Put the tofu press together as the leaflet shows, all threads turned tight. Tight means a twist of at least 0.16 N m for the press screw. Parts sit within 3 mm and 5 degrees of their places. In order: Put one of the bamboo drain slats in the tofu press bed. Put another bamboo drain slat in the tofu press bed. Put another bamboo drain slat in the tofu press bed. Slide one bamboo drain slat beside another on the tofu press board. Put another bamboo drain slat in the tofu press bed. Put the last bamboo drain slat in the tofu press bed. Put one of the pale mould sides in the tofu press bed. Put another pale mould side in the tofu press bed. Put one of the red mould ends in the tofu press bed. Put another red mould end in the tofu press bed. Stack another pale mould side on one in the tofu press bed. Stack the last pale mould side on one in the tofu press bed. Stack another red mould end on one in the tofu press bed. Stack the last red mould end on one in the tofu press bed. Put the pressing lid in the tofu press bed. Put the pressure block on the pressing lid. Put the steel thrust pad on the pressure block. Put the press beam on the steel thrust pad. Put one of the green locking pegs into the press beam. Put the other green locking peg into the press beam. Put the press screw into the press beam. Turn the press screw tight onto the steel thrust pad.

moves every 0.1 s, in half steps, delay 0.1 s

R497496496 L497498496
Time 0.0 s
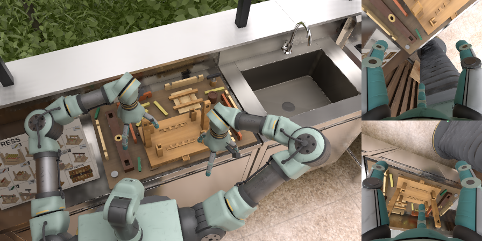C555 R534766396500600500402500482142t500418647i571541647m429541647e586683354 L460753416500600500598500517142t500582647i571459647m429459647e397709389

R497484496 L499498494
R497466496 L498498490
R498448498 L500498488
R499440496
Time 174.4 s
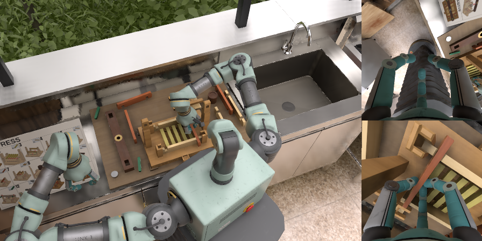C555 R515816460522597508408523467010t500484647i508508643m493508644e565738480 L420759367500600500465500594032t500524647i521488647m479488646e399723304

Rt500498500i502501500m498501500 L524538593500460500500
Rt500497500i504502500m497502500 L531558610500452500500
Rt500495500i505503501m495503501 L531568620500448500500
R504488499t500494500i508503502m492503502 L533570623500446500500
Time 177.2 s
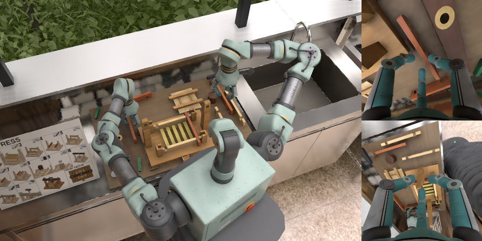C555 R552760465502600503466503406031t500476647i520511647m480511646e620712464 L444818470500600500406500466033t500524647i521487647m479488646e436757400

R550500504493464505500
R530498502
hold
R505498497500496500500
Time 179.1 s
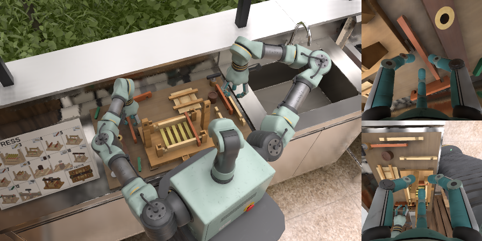C555 R558760466500600500482500402031t500476647i520511647m480511646e626716461 L444817470500600500406500466033t500524647i521487647m479488646e436757400

L495532493t500494500i495503500m504502501
L497532493t500494500i495503500m504502500
L499522496502500500500t500494500i495503500m506503500
Lt500498499i497502499m504502499
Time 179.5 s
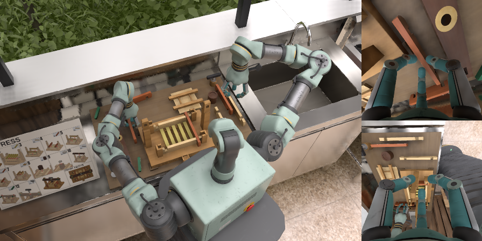C555 R558760466500600500482500402031t500476647i520511647m480511646e626716461 L444822470500600500406500466021t500518647i516491647m483490647e436760399

Lt500495498i493504497m508504497
Lt500492496i490506495m510506495
Lm508506495
Lt500491496i495505497m504505497
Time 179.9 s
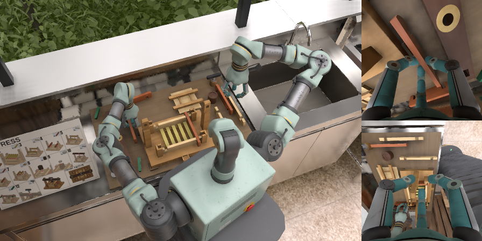C555 R558760466500600500482500402031t500476647i520511647m480511646e626716461 L444823470500600500406500466012t500516646i510492645m490492645e436761399

Li498505498m501505498
Li499505498m500505499
L499494496i500506499m500506499
L499480496t500492497i496505498m504505498
L499460496
L501430496
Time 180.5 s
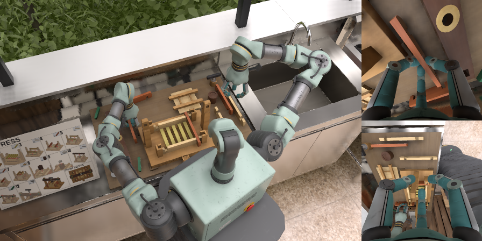C555 R558760466500600500482500402031t500476647i520511647m480511646e626716461 L444822470500600500406500466010t500516647i509493645m491493644e436760399

L501406496
L501388496t500493497i498504498m502504498
L501380496i499503498m501503498
L503376496t500494497i500503499m501503499
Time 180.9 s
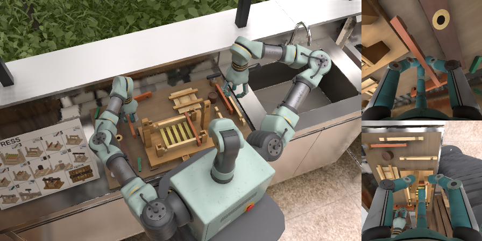C555 R558760466500600500482500402031t500476647i520511647m480511646e626716461 L444809470500600500406500466009t500517647i508493644m492493644e433750399

L508376500m500503499
L529382506498500502500t500493497i498504499m502504499
L554394515497500505500t500492497i497504498m503504498
L588420528496500509500i497505497
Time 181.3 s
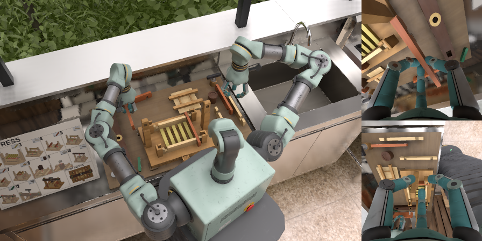C555 R558760466500600500482500402031t500476647i520511647m480511646e626716461 L445791470500600500406500466010t500516647i508493644m492493644e436738401

L613448535496500511500
L631478528495500515500i498504498m502504498
L637502511495500517500t500493497i499504499
L624524472495500517500m501504499
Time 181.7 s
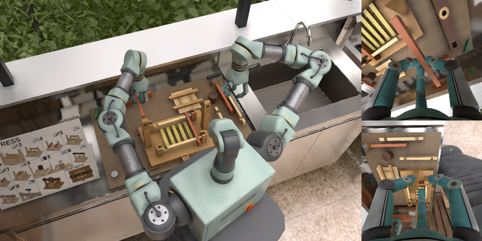C555 R558760466500600500482500402031t500476647i520511647m480511646e626716461 L462783476493600497406493466009t500516647i508493644m492493644e451732409

L603542435495500517500
L575554401495500515500e466528485
Re500494498 L550562381495500513500
L537566375496500511500t500494497i499503499m501503499
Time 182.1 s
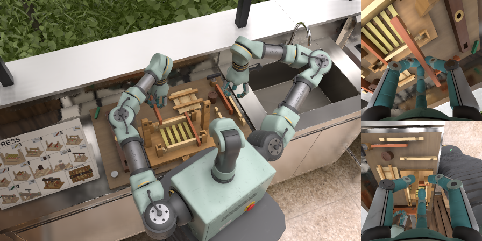C555 R558760466500600500482500402031t500476647i520511647m480511646e626716461 L478789467484599495407483467009t500516647i508493644m492492644e449736409

L528568381494500511500i500503499
L522564409
L514558442
L508540471t500493497i498504498m502504498
